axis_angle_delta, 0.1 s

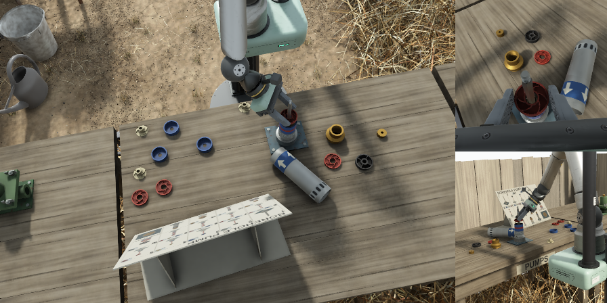R 519 33 146, 35 61 -71, 86 -50 0, 51. Base. Camera 1102 -170 1124, -45 1 -89, 17 98 -8

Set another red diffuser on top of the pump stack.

position: 0.0 0.0 -1.2; rotation: -0.95 0.27 -0.17 0.1; gripper: 3.4
base: 0.0 0.0 0.0
